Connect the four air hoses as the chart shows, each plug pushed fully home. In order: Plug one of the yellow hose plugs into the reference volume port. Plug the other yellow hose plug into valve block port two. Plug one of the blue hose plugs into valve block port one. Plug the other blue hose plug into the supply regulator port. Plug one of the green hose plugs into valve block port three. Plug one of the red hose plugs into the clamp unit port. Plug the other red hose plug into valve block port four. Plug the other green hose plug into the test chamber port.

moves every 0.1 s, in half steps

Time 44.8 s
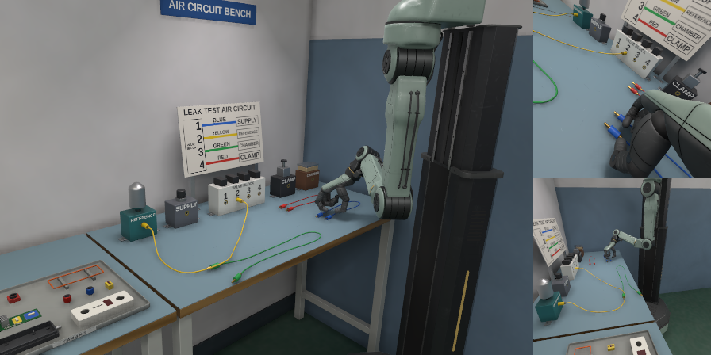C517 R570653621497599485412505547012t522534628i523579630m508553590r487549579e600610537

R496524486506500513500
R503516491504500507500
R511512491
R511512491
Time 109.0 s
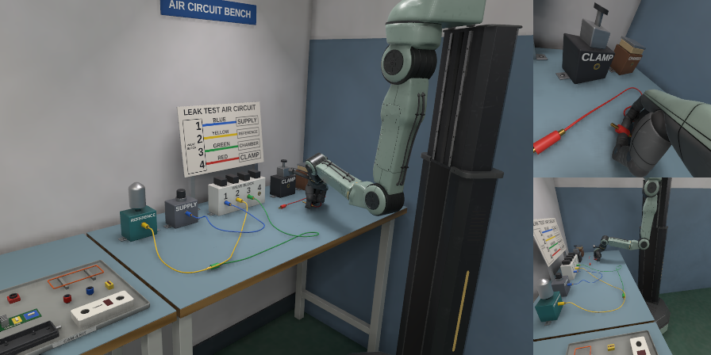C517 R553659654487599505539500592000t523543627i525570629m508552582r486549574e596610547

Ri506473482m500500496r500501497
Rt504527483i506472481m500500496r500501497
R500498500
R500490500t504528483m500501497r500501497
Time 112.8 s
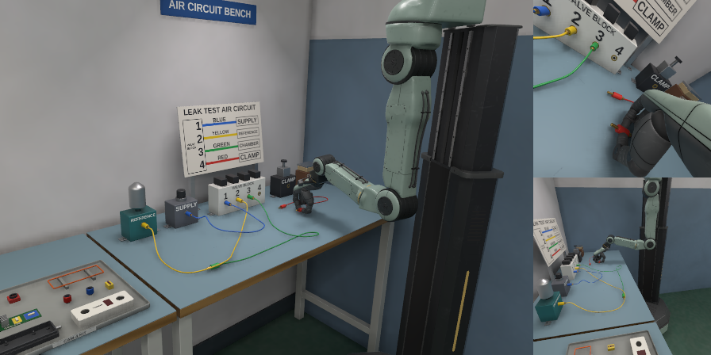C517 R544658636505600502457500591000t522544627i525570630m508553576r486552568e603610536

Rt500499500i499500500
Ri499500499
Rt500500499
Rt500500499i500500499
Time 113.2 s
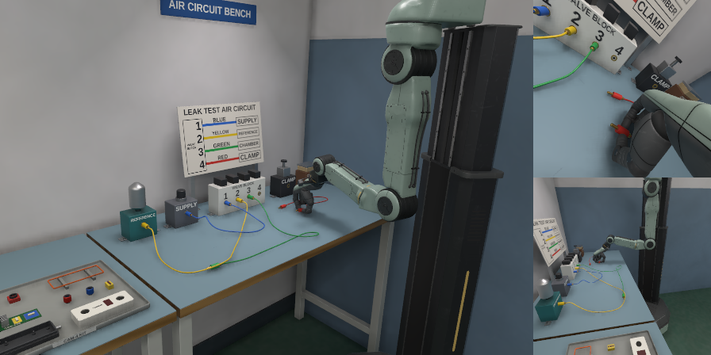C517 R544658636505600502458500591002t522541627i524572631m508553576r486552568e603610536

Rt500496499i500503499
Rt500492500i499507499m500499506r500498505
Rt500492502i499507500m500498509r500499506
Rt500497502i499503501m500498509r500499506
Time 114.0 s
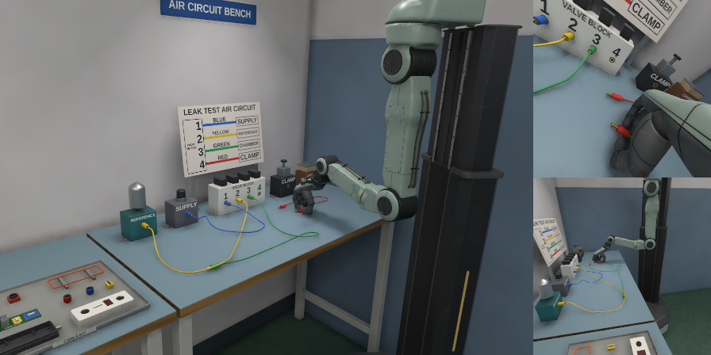C517 R544658636496600498457500590012t522534629i523579631m508552588r486549578e603610536

R502506499491500518500
R500502500r500500501
R500502500499500503500
hold
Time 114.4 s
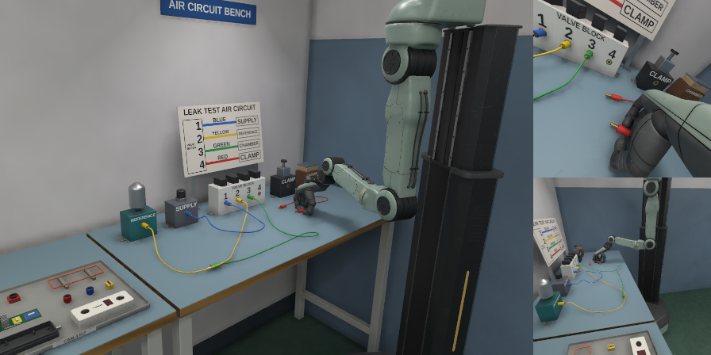C517 R543659635488599494457500590012t522534628i523578630m508552589r486549580e603610535

hold
R503500505t500503500i500497500
R506500508t500504500i500495500
Rt500504500
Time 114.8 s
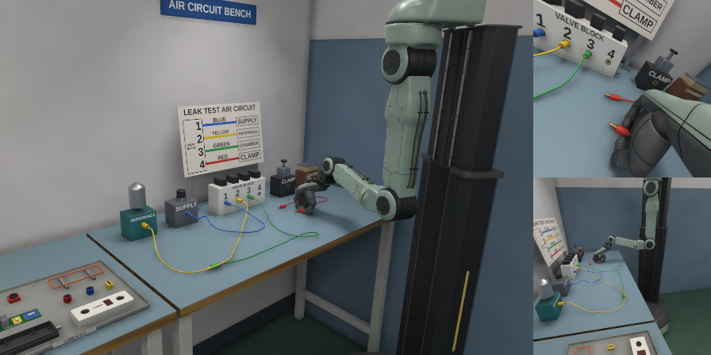C517 R544659636488599494457500590008t522537628i524576630m508552589r486549580e602610536

Ri500495500
R501500502i500495500
Rt500502500i501495500
Rt500502500i501495500
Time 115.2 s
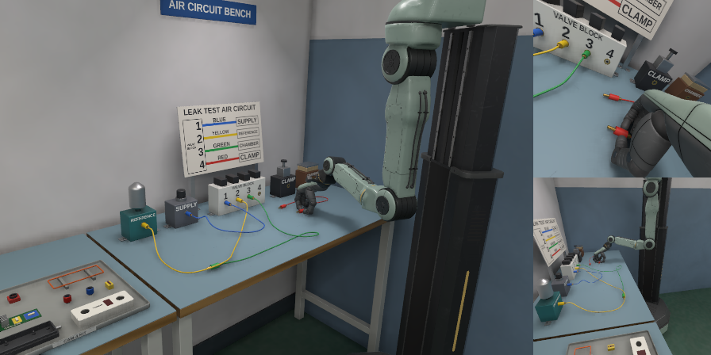C517 R544658637488599494457500590003t522539629i524571631m508552589r486549580e602610536

Rt501504498i501494498r500500499
Rt502517491i503483490m500500497r500500497
R499502498t504528484i506474482m500500496r500500496
Rt504530481i505472479m500500496
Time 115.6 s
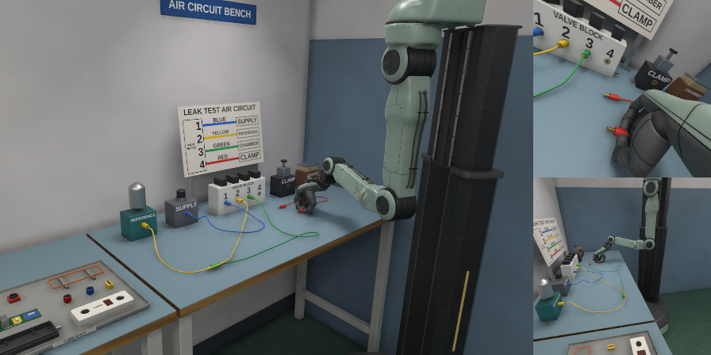C517 R544659637488599494457500590000t522541628i526567630m508552587r486549577e602610536

Ri505473480m500500496r500500497
Rm500500496r500500497
Rt506529482m500500496r500500497
Ri506472480m500500496r500501497
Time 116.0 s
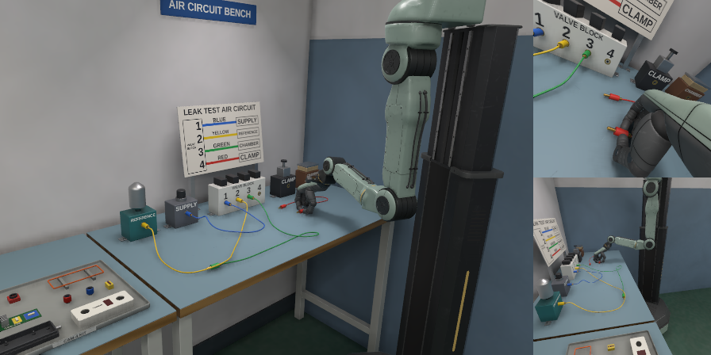C517 R544659637488599494457500590000t521542627i525568630m508552582r486549573e602610536

R500498500t506530482m500500496r500501497
R500490500
R499478503500502500500t506530481i507471479m500501497r500501497
R501458509497506499500
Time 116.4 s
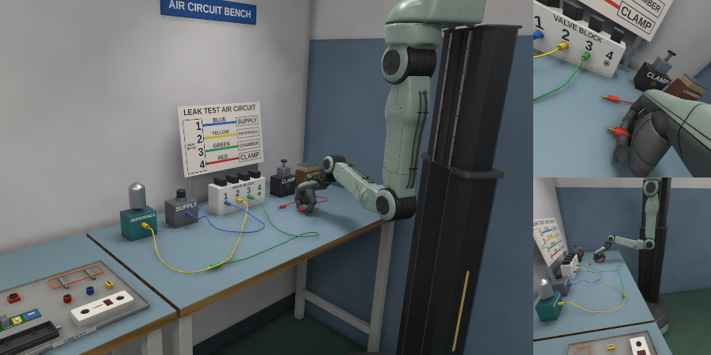C517 R544656637488599495458500591000t521542628i525568631m508553577r486550570e602610536

R503440515494514499500
R509436535487536499500m500501499r500501499
R514444553481556501500
R516460571478570503500
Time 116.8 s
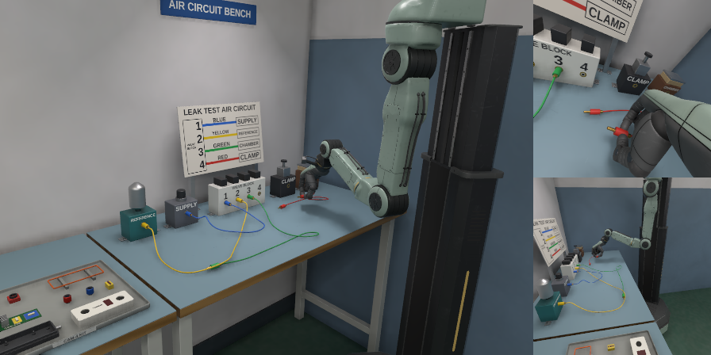C517 R546643644485598489483508598000t521542628i524568631m508554575r486551568e598610546

R517476580474578505500
R516492585475580509500
R513504588478578510500
R503516580483568511500
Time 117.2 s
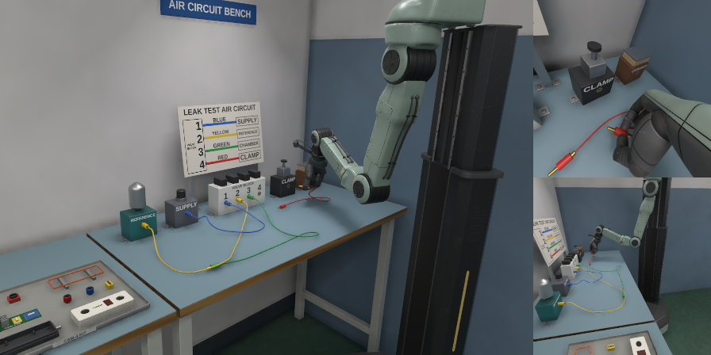C517 R549641662470594484539527588000t521542628i524568631m508554575r486551568e589606567

R492524570488558511500
R487526549493536507500
R487518528499514503500
R491510511
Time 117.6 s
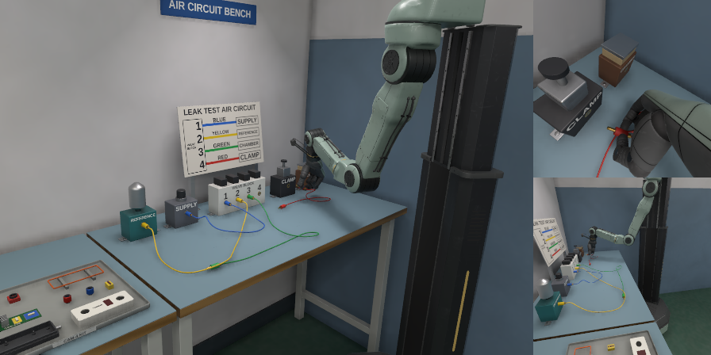C517 R546646674460591488560536572000t521542628i524568631m508554575r486551568e585602577

R497504502502500499500
hold
hold
hold
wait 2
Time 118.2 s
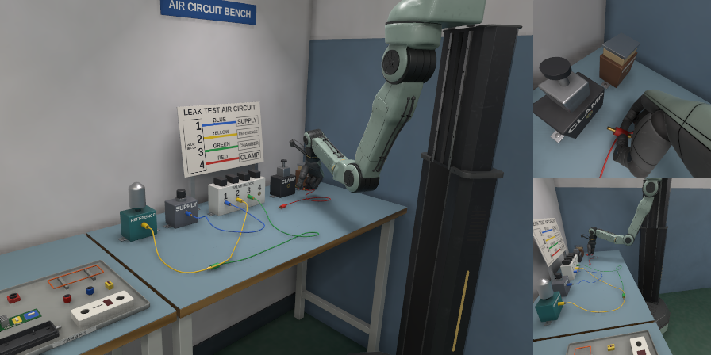C517 R546646674460591489560535572000t521542628i524568631m508554575r486551568e585602578

R492500506497510495500
R482502512493518493500
R477504516492522491500
R480506516491522489500
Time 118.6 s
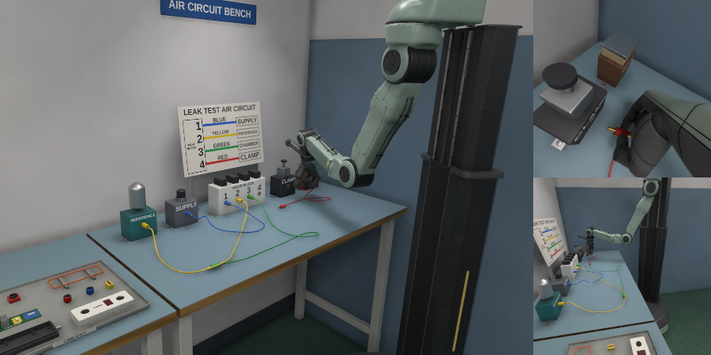C517 R543647676463592489570535563000t521542628i524568631m508554575r486551568e581599583

R478502514491522489500
R480502513492520491500
R483502514496512493500
R486500514
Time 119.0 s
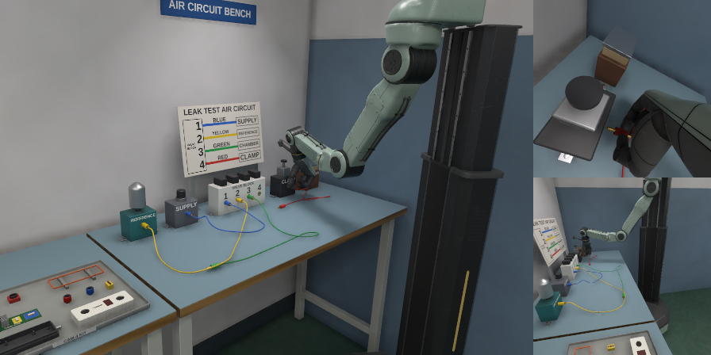C517 R539648679468594488580533550000t521542628i524568631m508554575r486551568e574593591

R489498512
R492500510
R492498510
R493500507
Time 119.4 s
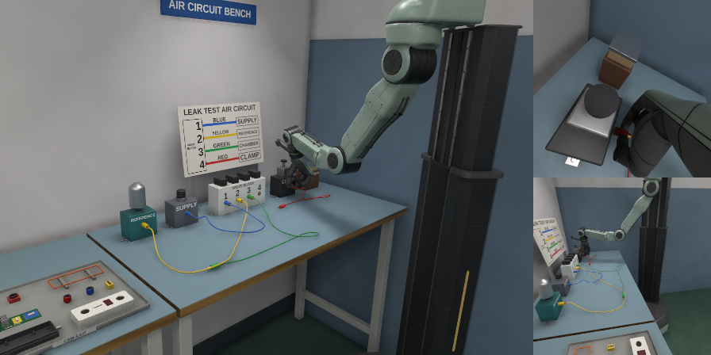C517 R537648682468594488580533550000t521542628i524568631m508554575r486551568e572591593

R494500506
hold
hold
R490498507
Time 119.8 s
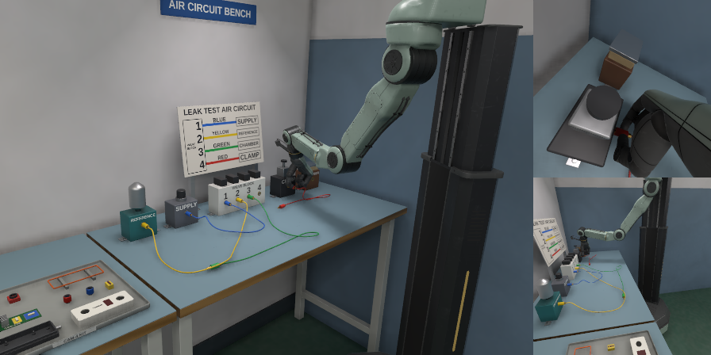C517 R536648682468594488580533550000t520543628i524568631m508554575r486551568e572590594

R483496511
R478496514
R477494513
R474492515
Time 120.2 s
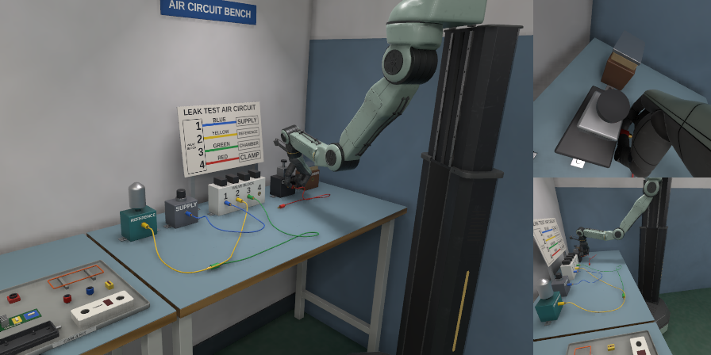C517 R535647683469594488580533549000t519543628i524569631m508554575r486551568e571589596

R472492516
R474494515
R475494512
hold
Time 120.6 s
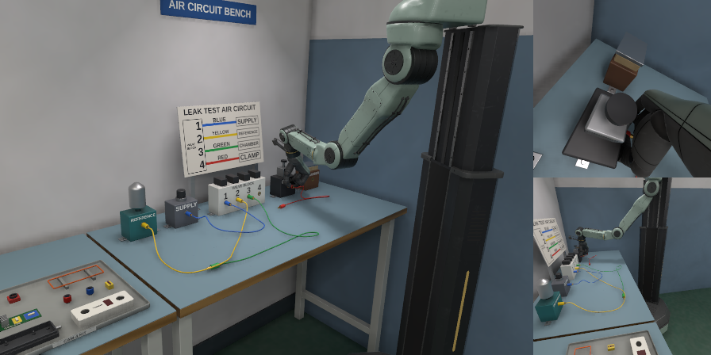C517 R533647685468594488581533549000t517544627i524569631m508554575r486551568e570587597

hold
R478492510
R475492512
R482494512t510528481i508468477
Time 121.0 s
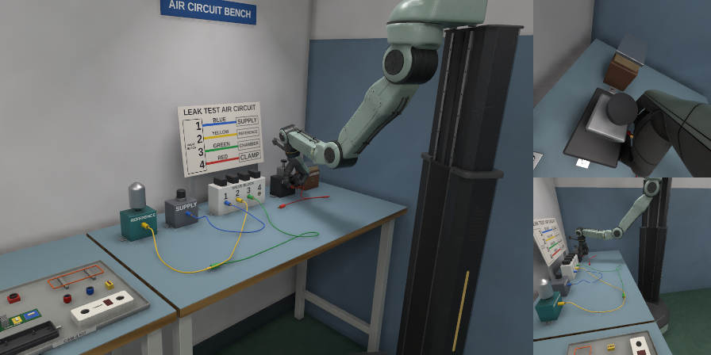C517 R533647685468594488581533549000t517545627i524570631m508554575r486551568e569587597

R488498511
R496500505
R501502502
R500502500
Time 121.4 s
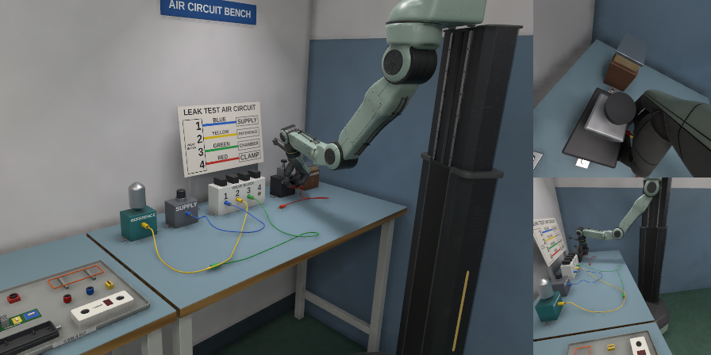C517 R533647685468594489580533550000t517545628i524569631m508554575r486551568e570588596

R500502500
R501502502
hold
Rt509528481i507469478
Rt507520488i505477485m500499503r500499502
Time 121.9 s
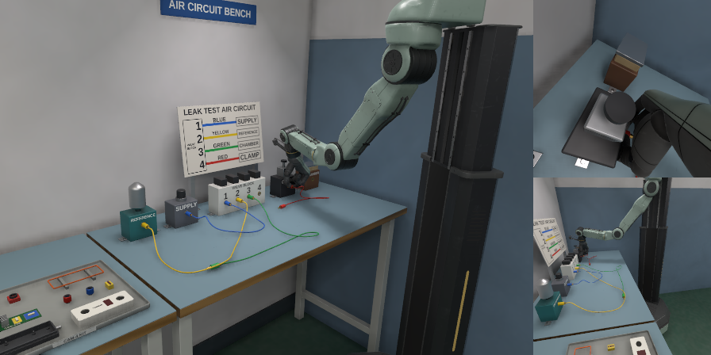C517 R534647685468594489580533550000t518544628i524569631m508554575r486551568e570588596

R503502501t505504498i501494495m500498509r500497507
R503502498t505492502i499508499m500501510r500499508
R502500496t505491501i499511500m500500510r500499507
Rt504491501i499511501r500499506
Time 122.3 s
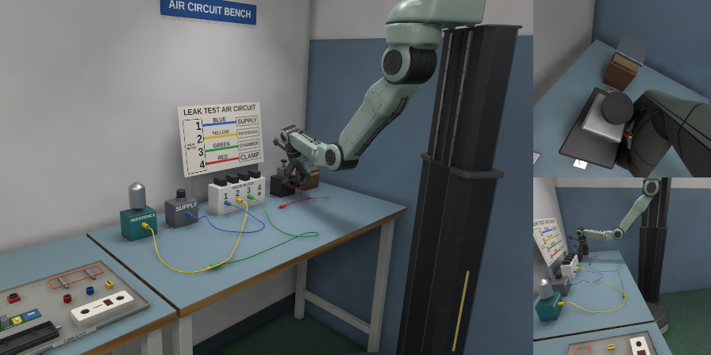C517 R534648684468594489580533550008t522537629i524575630m508554586r486549576e571589596

R502500499t501496500i499505501
R505492497t500499500i499500500
R511480495i500499500
R522466483500498500500t499501500
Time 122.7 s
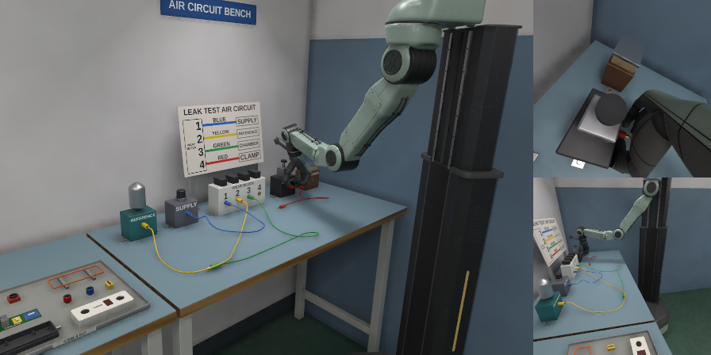C517 R536645684468594489580533550013t523533629i523579631m508553589r486548580e571589595

R530458470502492499500i500499500
R523460458505466497500
R507468450507438496500
R495480446508424494500
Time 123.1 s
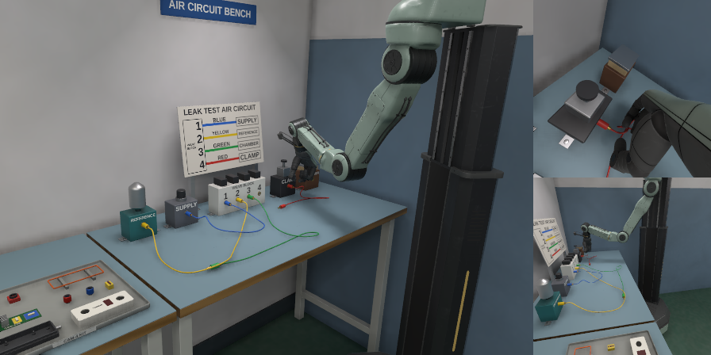C517 R540637675473595485565529570012t522534629i523578631m508553589r486548580e577597586

R488490446509418496500
R482500447509416499500
R475506449508416502500
R473512453509418503500
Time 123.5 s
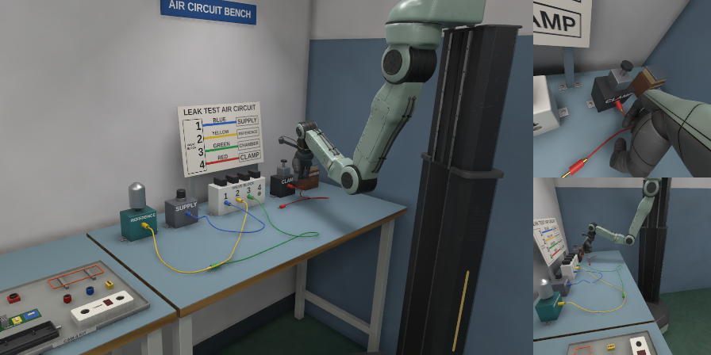C517 R537637663487597479511522597012t522534629i523578631m508553589r486548580e583603573

R474518457508418504500
R473524463506420506500
R473528470504424507500
R476530478502430506500
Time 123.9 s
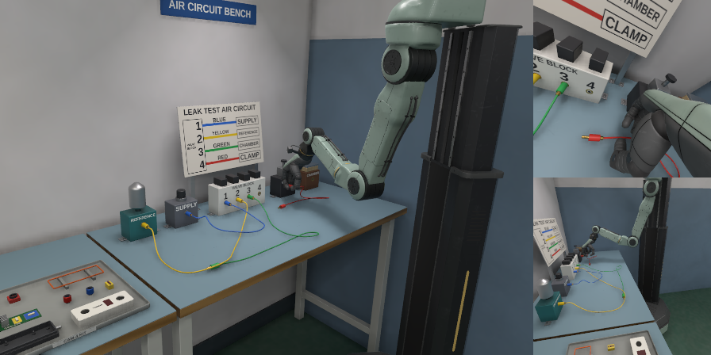C517 R531641655498598480452516586012t522534629i523578631m508553589r486548580e587606568

R478532486501438504500
R484530494501458504500
R491524497499478503500
R496514498499492503500
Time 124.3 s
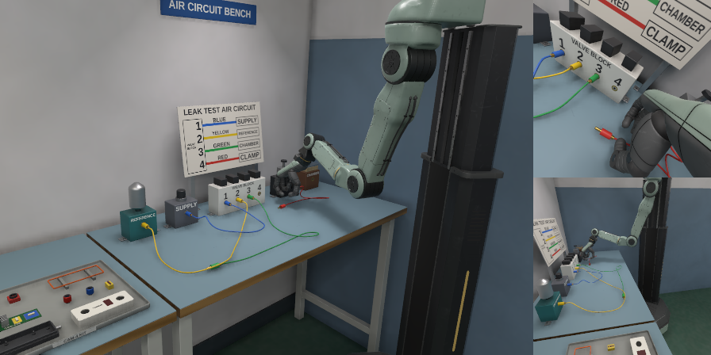C517 R528648653502598481426515566012t522534629i523578631m508553589r486548580e587605571

hold
hold
hold
hold
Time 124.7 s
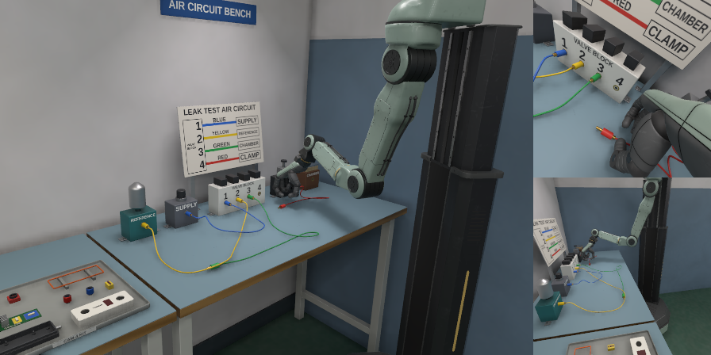C517 R528648653501598481425514565012t522534629i523578631m508553589r486548580e587605571

R491518489507500507500
R484536480513500515500
R488540479512500514500
R494534487509500511500
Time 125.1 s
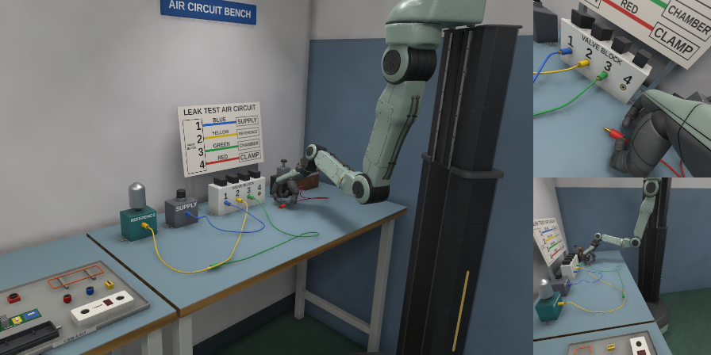C517 R525655650493599488425503566012t522534629i523578631m508553589r486548580e590607564

R497528495
R500520500
R498510501
hold
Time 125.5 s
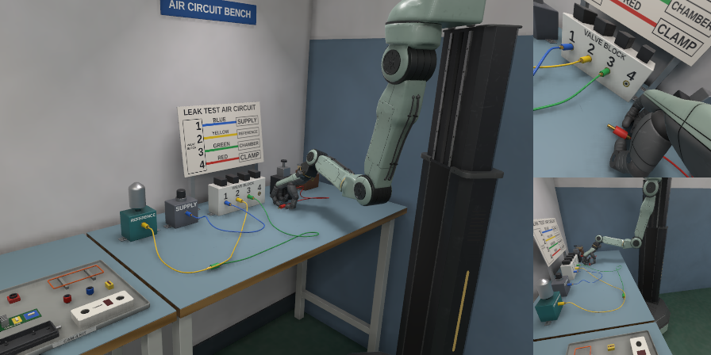C517 R524658650491599489425501566012t522534629i523578631m508553589r486548580e591608561

hold
Rt500503500i500496500
Rt501504500i501495500
Ri501495500
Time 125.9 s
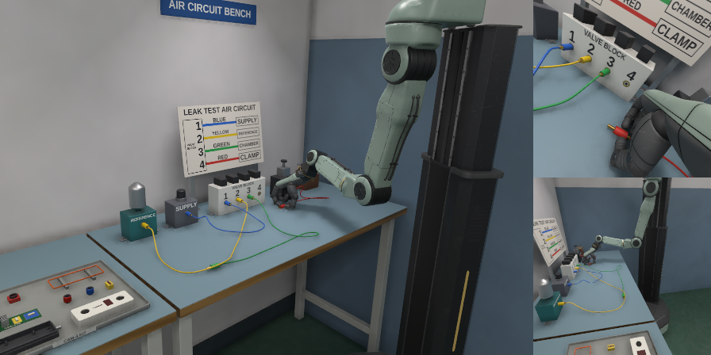C517 R524658650491599489425501566008t522537629i524574631m508553589r486548580e591608561

Rt500503500i500495500
Ri500495500
R502502499t500502500i501495500
Rt500502500i501495500
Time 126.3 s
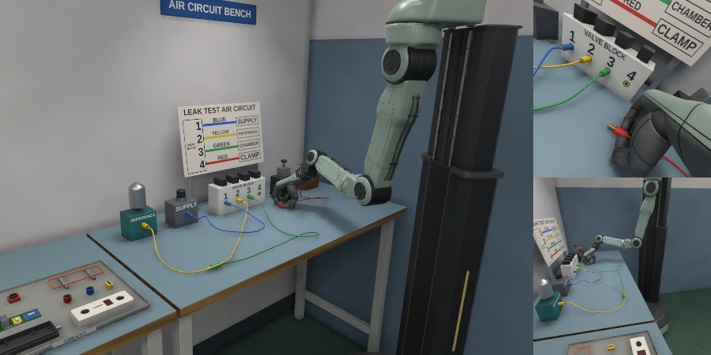C517 R524658650491599489425501566003t522539629i524570631m508553589r486548580e591608561

Rt500503498i501495498r500500499
R500502500500500500500t502515491i503485490m500500497r500500497
Rt503526484i505476482m500500496r500500496
Rt504528483i505475481r500500496
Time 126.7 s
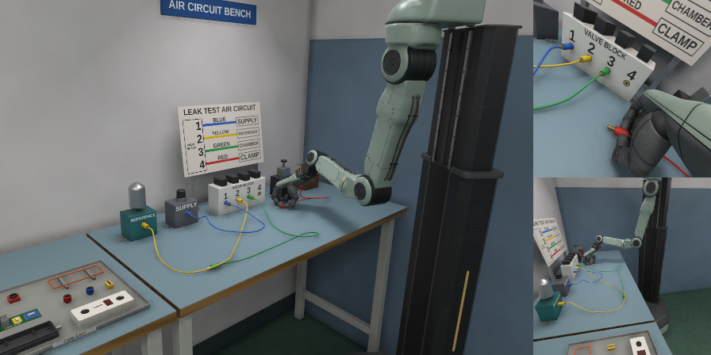C517 R524659650491599489425501566000t522541627i525567629m508553586r486548576e591608561

Rt505528484i505474482m500500496r500500496
Rm500500496r500500497
Rm500500496r500501497
Ri506473481m500500496r500501497
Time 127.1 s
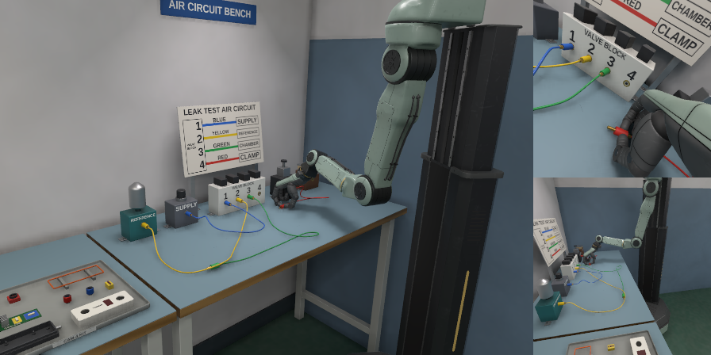C517 R524659650491599489425501566000t521542627i525567630m508553581r486549572e591608561

R500494500
R500486500t506528483m500500497r500501497
R501468497500504500500m500501497
R500446493497514499500
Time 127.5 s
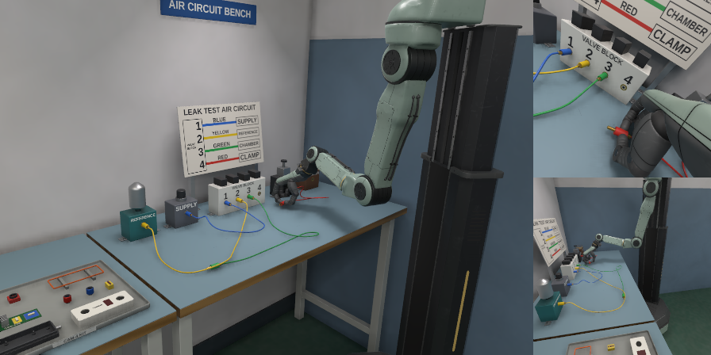C517 R524653649491599489427501568000t521542627i525567630m508554577r486550569e591608561

R499438488496528498500m500501498r500502498
R497450485494544499500
R496462483492554498500
R493470483490558499500
